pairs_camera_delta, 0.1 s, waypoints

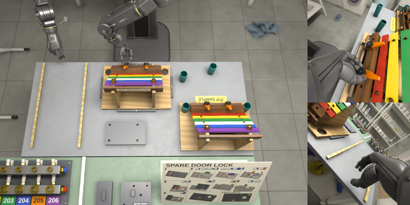R -461 -248 1313, 0 43 90, 20 89 -42, 30, tips 13 18 104, 20 61 105, 5 61 106, -8 34 56, -18 33 50. L -137 -199 1292, 1 94 34, -68 26 -69, 21, tips 13 -22 104, 20 -55 105, 4 -56 105, -9 -35 47, -19 -34 43. Base. Camera 1246, 0 -34 -94

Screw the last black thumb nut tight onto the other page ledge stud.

R: position x=+0 y=+0 z=+0 rotation rx=-0.1 ry=+0.0 rz=-0.5 grip=+1 thumb thumb_x=+0 thumb_y=+0 thumb_z=+0 index index_x=+0 index_y=-1 index_z=+0 middle middle_x=+1 middle_y=+0 middle_z=+0 ring ring_x=+0 ring_y=+0 ring_z=+0 little little_x=-1 little_y=+0 little_z=+0 | L: position x=+0 y=-2 z=+1 rotation rx=-0.2 ry=-33.2 rz=-12.2 grip=+14 thumb thumb_x=+0 thumb_y=+7 thumb_z=+0 index index_x=+0 index_y=-9 index_z=+0 middle middle_x=+0 middle_y=-7 middle_z=+0 ring ring_x=+0 ring_y=+0 ring_z=+1 little little_x=+1 little_y=+1 little_z=+3 | base forward=+0 left=+0 turn_left=+0.0
